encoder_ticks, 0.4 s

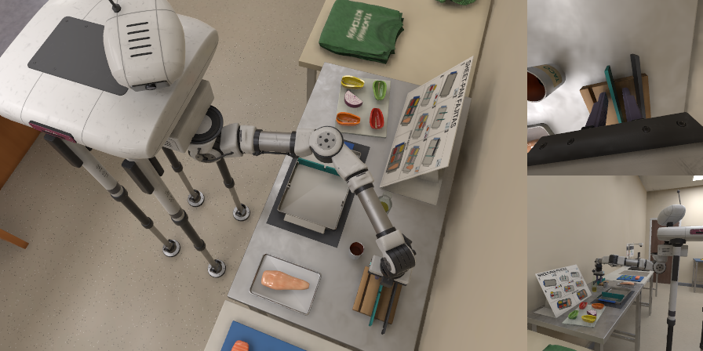R joints -19 98 104 68 77 80 -137, 860 -146 35, 0 0 -100, 100 1 0, 27. Torso joints 650. Base. Camera 722 -508 1361, -23 38 -90, 93 37 -8
1828,3164,3234,2816,2922,2961,494,27,650,0,0,2048

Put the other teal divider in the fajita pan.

1827,3165,3234,2817,2922,2961,493,0,650,0,0,2048
